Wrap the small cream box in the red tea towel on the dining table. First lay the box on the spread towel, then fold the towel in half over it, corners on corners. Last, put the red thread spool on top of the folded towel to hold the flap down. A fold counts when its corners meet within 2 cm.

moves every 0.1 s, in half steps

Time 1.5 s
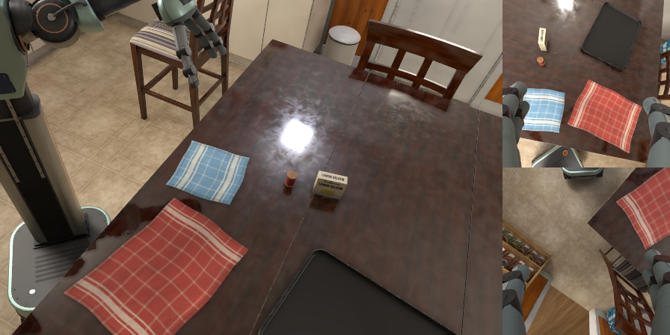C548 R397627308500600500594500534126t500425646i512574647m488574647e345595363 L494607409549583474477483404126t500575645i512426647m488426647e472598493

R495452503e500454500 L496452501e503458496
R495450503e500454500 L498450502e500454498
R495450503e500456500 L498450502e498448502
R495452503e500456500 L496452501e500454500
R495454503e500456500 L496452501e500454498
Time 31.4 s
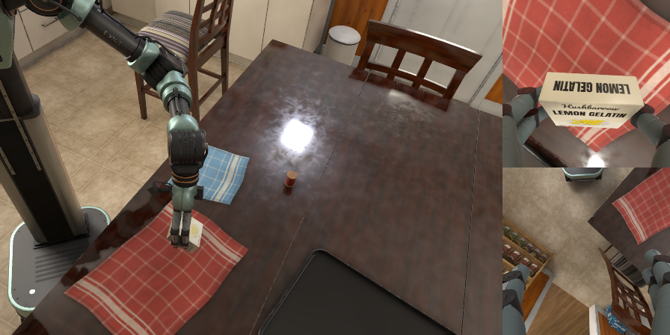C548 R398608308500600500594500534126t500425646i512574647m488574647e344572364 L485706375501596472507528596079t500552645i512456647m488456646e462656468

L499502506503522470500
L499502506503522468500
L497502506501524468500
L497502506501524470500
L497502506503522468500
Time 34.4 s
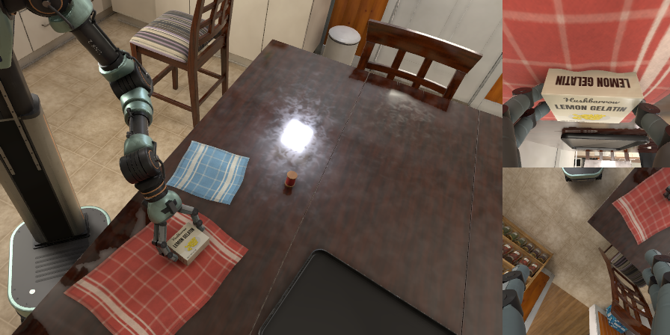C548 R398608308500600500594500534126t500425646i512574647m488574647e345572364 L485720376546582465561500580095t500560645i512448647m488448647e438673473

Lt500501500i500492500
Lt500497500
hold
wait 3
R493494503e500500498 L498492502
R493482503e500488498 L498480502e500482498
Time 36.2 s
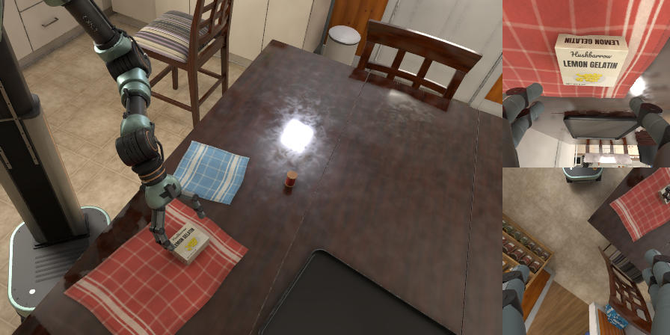C548 R398593308500600500594500534126t500425646i512574647m488574647e345556364 L485705376546582465561500580098t500559645i512443647m488444647e438658473

hold
L476490488503498507500t500491500i500507500m500507500
L449486474508498513500t500487500i500512500m500511500
L424482458511498520500i500512500m500511500
L411484450515496523500t500493500i500512500m500512500
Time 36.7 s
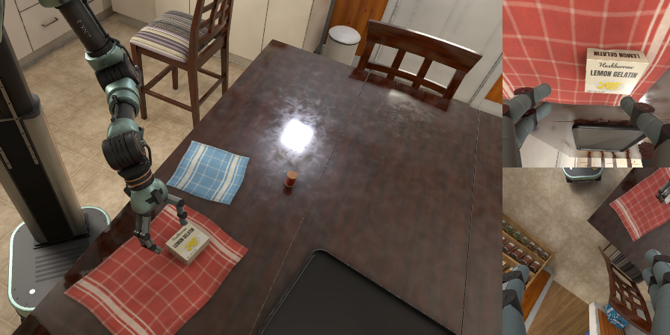C548 R398593308500600500594500534126t500425646i512574647m488574647e345557363 L475703370537588471559502580076t500547645i512454647m488453647e432661465

R491500503 L403486446516496525500t500496500i500512500m500512500
L399490444518496527500t500496500i500512500m500512500
L403494448518496527500t500494500i500512500m500512500
L403496446516496527500t500492500i500512500m500512500
L405502449516496527500t500488500i500512500m500512500
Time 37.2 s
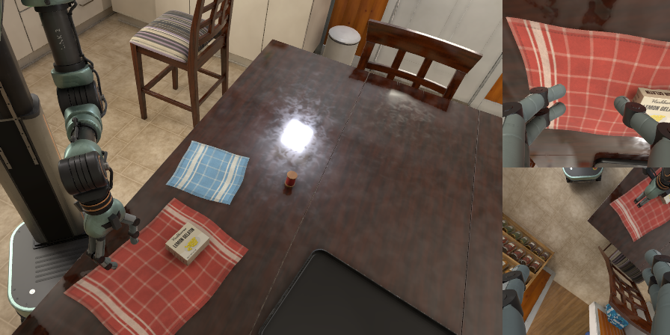C548 R398593308500600500594500534126t500425646i512574647m488574647e345556364 L449702355516598486556503583051t500539645i512471647m488470647e415664439

L403508446516496527500t500488500i500512500m500512500
L405520447516496527500t500488500i500505500m500506500
L412528452514498525500t500488500i500505500m500505500
L425530460513498520500t500497499i500503499m500503499
L444524471508498515500t500489497i500512497m500512497
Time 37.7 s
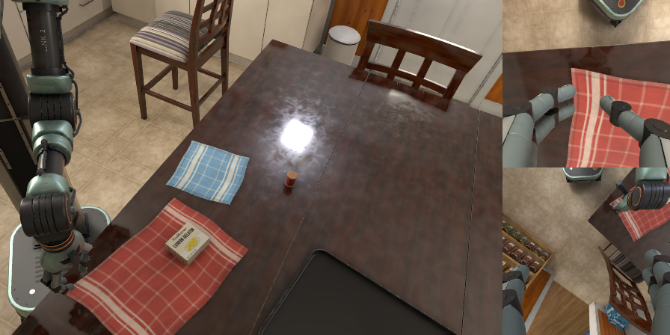C548 R397593308500600500594500534126t500425646i512574647m488574647e345556364 L427709343495600500553503585027t500524645i512480646m488480647e406658420

L470512485505498509500t500498500i500501500m500501500
L490502498t500489497i500507498m500507498
Lt500501501i500496501m500496501
Lt500500501
Lt500503502
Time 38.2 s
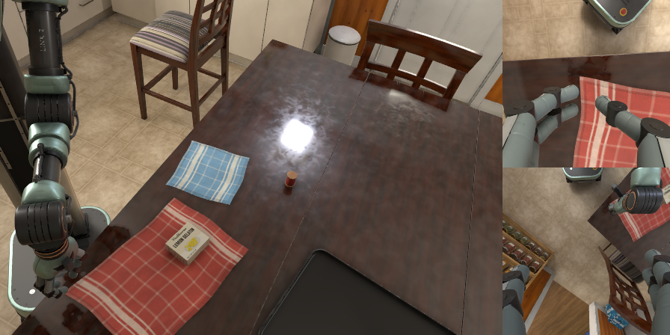C548 R398593308500600500594500534126t500425646i512574647m488574647e345556364 L425710342492600501552503585019t500519645i512483646m488483646e406656418

hold
L500500500
hold
hold
L500498502
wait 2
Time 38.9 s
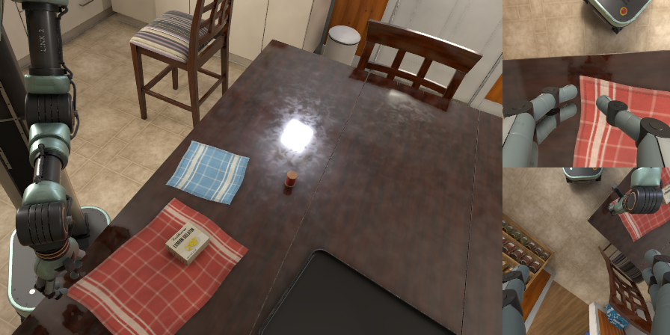C548 R398593308500600500594500534126t500425646i512574647m488574647e345556364 L425710341492600501552503585021t500520645i512482646m488482646e406656417

L499518504498496500500
L499540506498490500500
L499546508500490500500
L499538504
L499532504500498500500
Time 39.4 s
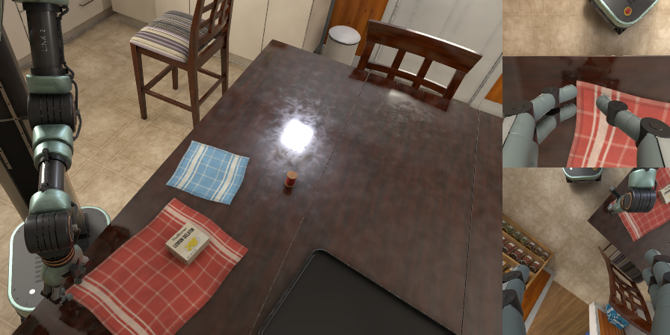C548 R398593308500600500594500534126t500425646i512574647m488574647e345556364 L425719342492600500548504588021t500520645i512482646m488482646e407657419

L497526504
L498516502
hold
hold
hold
Lt500497500i500503500m500503500
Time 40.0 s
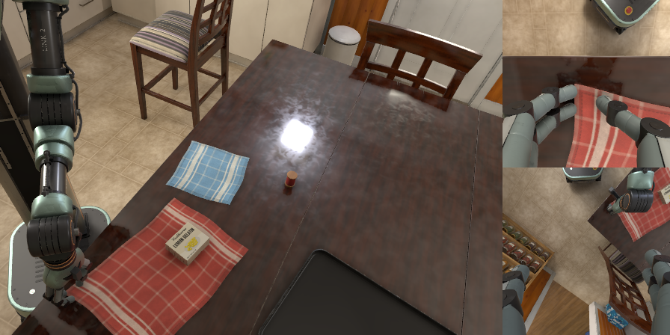C548 R397593308500600500594500534126t500425646i512574647m488574647e345556364 L425722342493600500547503588021t500520645i512482646m488482646e407657419

Lt500496500i500504500m500504500
hold
Lt500496500i500504500m500504500
Li500504500m500504500
Lt500497500i500504500m500504500
